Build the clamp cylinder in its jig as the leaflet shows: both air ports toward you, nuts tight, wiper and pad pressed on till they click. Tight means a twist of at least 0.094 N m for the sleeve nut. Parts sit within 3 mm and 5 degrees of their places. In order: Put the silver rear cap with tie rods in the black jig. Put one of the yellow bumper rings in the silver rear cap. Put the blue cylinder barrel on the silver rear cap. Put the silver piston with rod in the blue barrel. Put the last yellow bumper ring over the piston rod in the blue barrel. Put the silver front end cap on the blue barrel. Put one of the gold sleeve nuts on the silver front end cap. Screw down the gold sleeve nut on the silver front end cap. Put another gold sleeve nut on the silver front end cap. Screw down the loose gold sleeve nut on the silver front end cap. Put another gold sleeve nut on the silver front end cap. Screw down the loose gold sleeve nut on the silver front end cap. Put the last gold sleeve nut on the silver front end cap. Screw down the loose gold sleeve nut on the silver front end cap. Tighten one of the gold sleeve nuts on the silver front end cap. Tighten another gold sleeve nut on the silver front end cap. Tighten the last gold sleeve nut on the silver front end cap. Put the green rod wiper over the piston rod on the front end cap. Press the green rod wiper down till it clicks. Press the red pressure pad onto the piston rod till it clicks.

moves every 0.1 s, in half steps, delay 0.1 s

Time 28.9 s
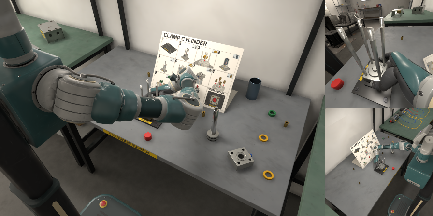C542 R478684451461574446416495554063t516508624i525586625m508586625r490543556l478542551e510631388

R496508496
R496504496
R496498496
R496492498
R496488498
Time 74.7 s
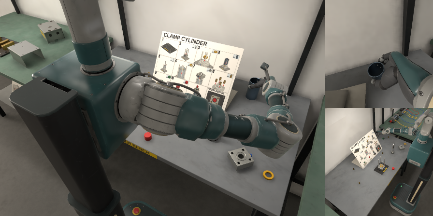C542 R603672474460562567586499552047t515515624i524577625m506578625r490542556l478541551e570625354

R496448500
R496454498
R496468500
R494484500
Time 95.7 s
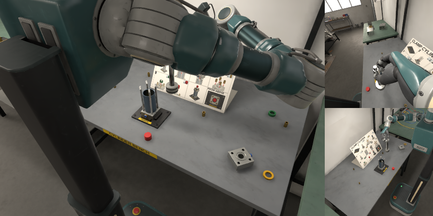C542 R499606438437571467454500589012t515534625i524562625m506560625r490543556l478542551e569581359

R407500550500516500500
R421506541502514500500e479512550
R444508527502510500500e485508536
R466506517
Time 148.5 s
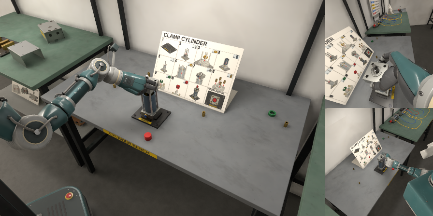C542 R478646447539569561584500446063t515506624i523584625m506584625r490543556l478542551e400616358

hold
R498498500
R498498500502498498500
R500500502t503539493m501483497
R500500504
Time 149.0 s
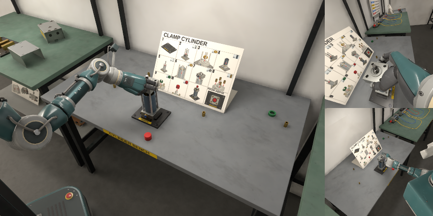C542 R478646447539568561584500446063t515506624i523584625m506584625r490543556l478542550e399617357

R498502504
R496502504
R496504502
hold
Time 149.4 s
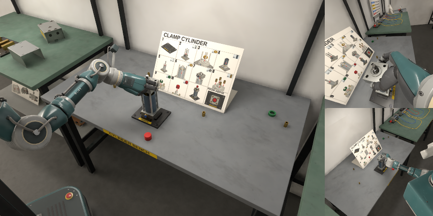C542 R478646447540568562584500446063t514506624i523584625m507584625r490543556l478542551e399617357

R496504500
R498506500
hold
R500508502
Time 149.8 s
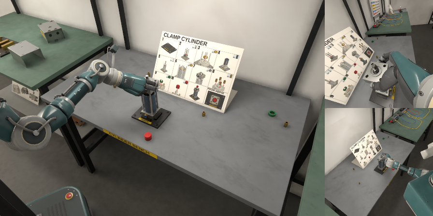C542 R478646447540568562584500446063t515506624i523584625m507584625r490543556l478542551e399617357

hold
R498510502
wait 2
R498506502
R498504502
R498500502
R498496502
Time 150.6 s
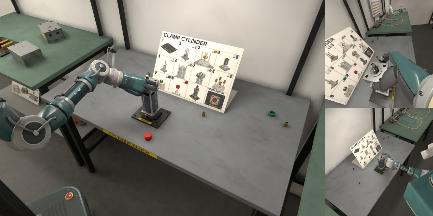C542 R478646447539568562584500446063t515506624i523584625m507584625r490543556l478542551e399617357

R498494502e508496498
R496494502
R496494502
hold
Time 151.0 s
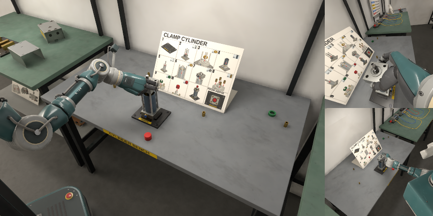C542 R478646447539568562584500446063t514506624i523584625m507584625r490543556l478542551e400616357

hold
hold
R496496500502502500500
hold
R494498500504502498500
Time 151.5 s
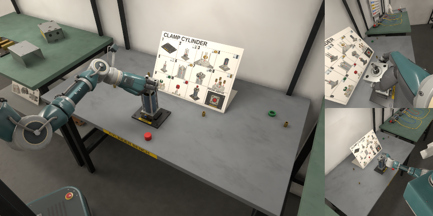C542 R477645447540568562584501445063t513506624i523584625m507584625r490543556l478542551e399617357

hold
R496498502
Rt506538493i499481497m499482496
hold
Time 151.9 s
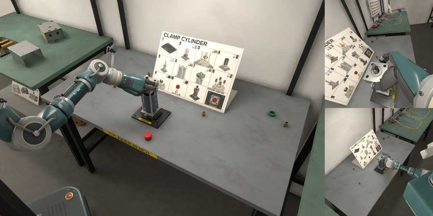C542 R477646447541567563583501445063t513506624i523584625m507584625r490543556l478542551e399617357

hold
hold
R496500502
R498504502
R498508500
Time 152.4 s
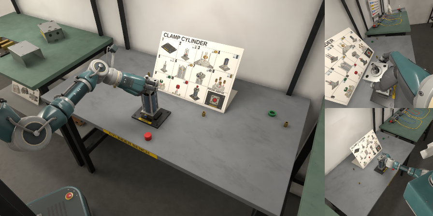C542 R477646447541567563584501445063t514506624i523584625m506584625r490543556l478542551e399617357

R498506500
R498508500
hold
hold
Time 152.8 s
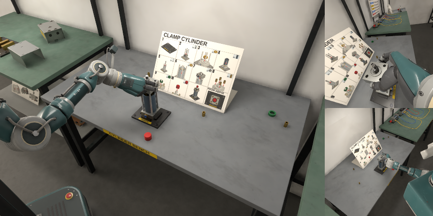C542 R477646447541566563584501445063t515506624i523584625m507584625r490543556l478542551e399617357

R498504500
R498502500
R496498500
R496494500
R496494500
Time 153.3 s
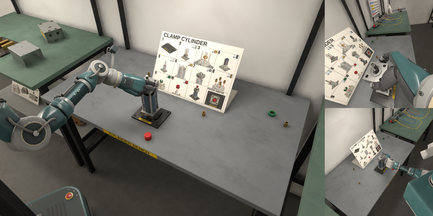C542 R477646447541567563584501445063t515506624i523584625m506584625r490543556l478542551e399617357

R494494500
hold
hold
hold
R498496502500498500500
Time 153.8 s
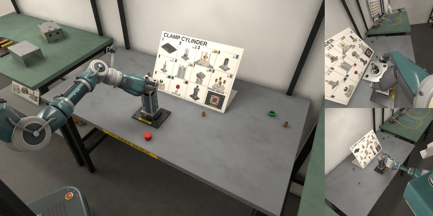C542 R477646447541567563584501445063t515506624i523584625m506584625r490543556l478542551e399617357

R498496500498498502500
hold
R498496500496500502500
hold
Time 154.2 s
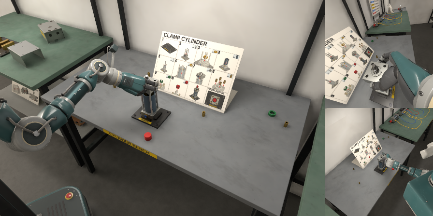C542 R477646447539568562584501446063t515506624i523584625m506584625r490543556l478542551e399617357

R496496502
hold
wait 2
R498494500
R498492500498498500500
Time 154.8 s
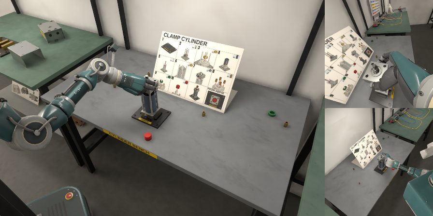C542 R477646447539569561584501446063t515506624i523584625m506584625r490543556l478542551e399617357

R498490500t503539493m500483497
R496492500498500500500
hold
hold
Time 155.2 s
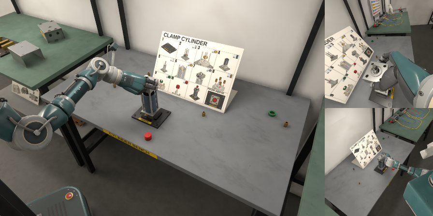C542 R477645447538570561584500446063t515506624i523584625m506584625r490543556l478542551e400616357

hold
hold
R494498500
hold
R492498500
R494496502
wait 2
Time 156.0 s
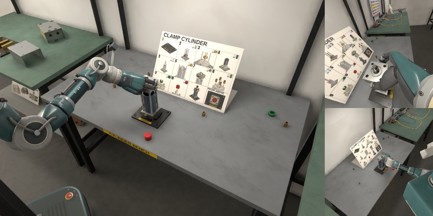C542 R477645447539570561584500446063t515506624i523584625m507584626r490543556l478542551e399617357

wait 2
R498498500
R498498500498502500500
R498498500
R498498500
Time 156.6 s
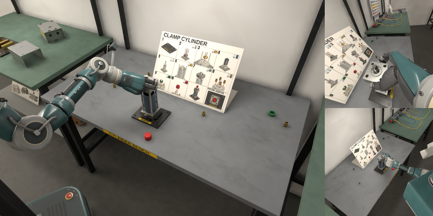C542 R477645447539570560584500445063t515506624i523584625m507584626r490543556l478542550e399617358

hold
R498498500
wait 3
R498498500
R498500500
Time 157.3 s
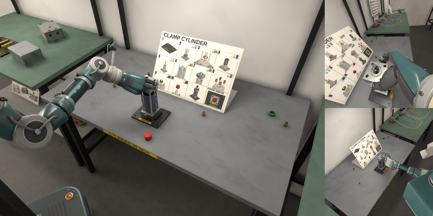C542 R477645447539570560584500445063t515506624i523584625m507584626r490543556l478542551e399617358

R498504500
R496506500
R496506500
R496502500
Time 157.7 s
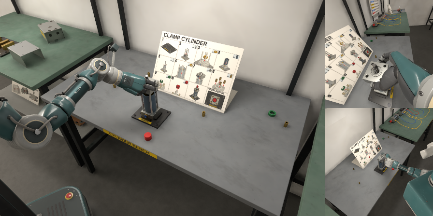C542 R477647447539570560584500445063t515506624i523584625m507584626r490543556l478542551e399617358

hold
hold
hold
R498502500e508496498
R498508500
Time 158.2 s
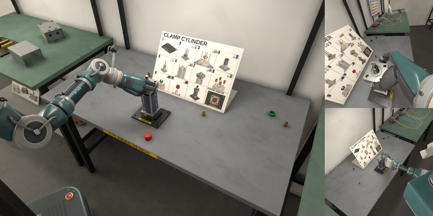C542 R477647447539570560584500445063t515506624i523584625m507584626r490543556l478542550e399617358

R498514500
R496518502
R496518500
R496514500
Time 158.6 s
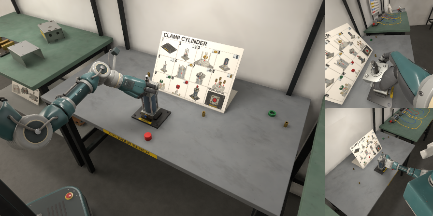C542 R477650447539570560584500445063t515506624i523584625m507584626r490543556l478542551e399617358

R496508500
R496504502
hold
R496500500
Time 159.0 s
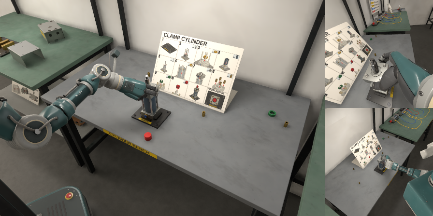C542 R477652447539570560584500445063t515506624i523584625m507584626r490543556l478542551e399617358

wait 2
R498502500t502520499i500490500m499491499
Rt499500500i499500500m500499500
Rt499499500i500501500m500501500
R496500502t499499500i500502500m500502500
R496500502t500499500i500502500m500502500
Rt500498500i500502500m500503500
Rt500494500i500507500m500508500r500498503l500499503
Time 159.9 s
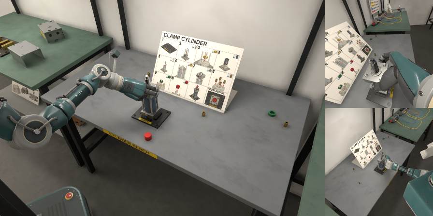C542 R477653447539570560584500445069t515503624i523587625m507587626r490543556l478542551e398617358

Rt500491500i500511500m500511500r500497504
Rt500494500r500498506l501498506
Rl500499503
hold
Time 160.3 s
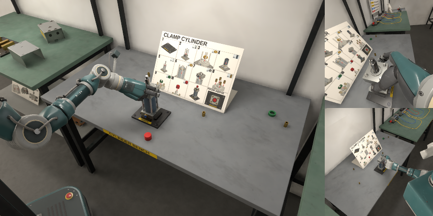C542 R477653447539570560584500445088t515495624i523598625m507598626r490540561l479540555e398617358

Rr500500502l500500502
R496494500r500500502
R494488496r500500502
R490470488r500500502l501500502
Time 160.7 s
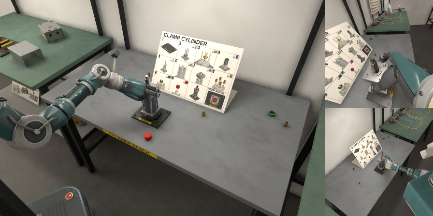C542 R477652447539570560584500445088t515495624i523598625m507598626r490540564l478539558e398617358

R484448480
R478424472e509494460
R473408466e513492456
R477398468e517488464
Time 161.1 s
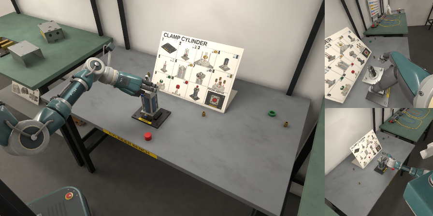C542 R474641442539570560584500445088t515495624i523598625m507598626r490540566l479539559e399617353

R480396476e518488480
R488406488e522486496
R494428498
R498456502
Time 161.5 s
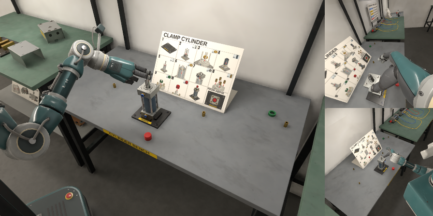C542 R471620437539570560584500445088t515495624i523598625m507598626r490540566l479539559e403614349

R498478502
hold
hold
hold
B502500503
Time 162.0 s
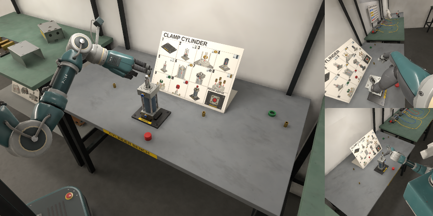C542 R471618437539570560584500445088t515495624i523598625m507598626r490540566l479539559e404614350

B506502513
B513505529
B521508545
B527510558
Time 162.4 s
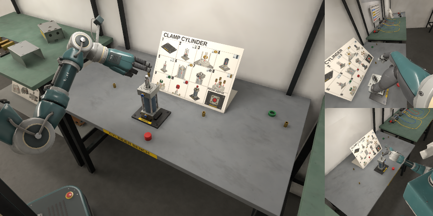C542 R470618447536570562586500450088t515495624i523598625m507598626r490540566l479539559e409614359

B532512568
R498500502 B534514575
B536515579
B535515579
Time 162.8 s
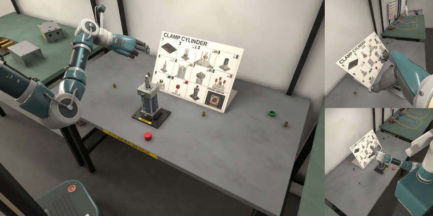C542 R464618485524570567594500467088t515495624i523598625m507598626r490540566l479539559e421614388

B534514576
B531512569
B527510559
B521508546
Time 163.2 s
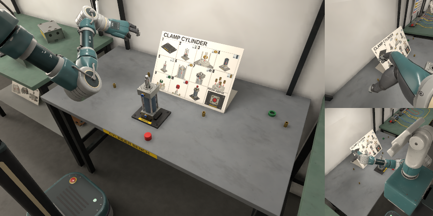C542 R450618520511570570599500485088t515495624i523598625m507598626r490540566l479539559e426614412

B515506532
B507503516
hold
hold
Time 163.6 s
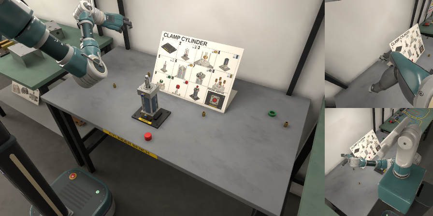C542 R440618537504570571600500495088t515495624i523598625m507598626r490540566l479539559e427614427

hold
hold
hold
hold
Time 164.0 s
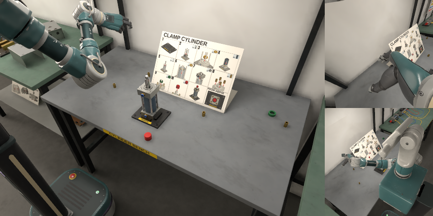C542 R441618536504570571600500495088t515495624i523598625m507598626r490540566l479539559e427614427

hold
hold
hold
hold
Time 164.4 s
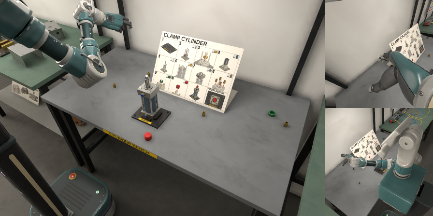C542 R441618536504570571600500495088t515495624i523598625m507598626r490540566l479539559e427614427

hold
Rt500499500i498502500m499490499
Rt500497500i496504500m498471490
Rt500495499i493506499m499453470
Rt501495499i494505499m500459456
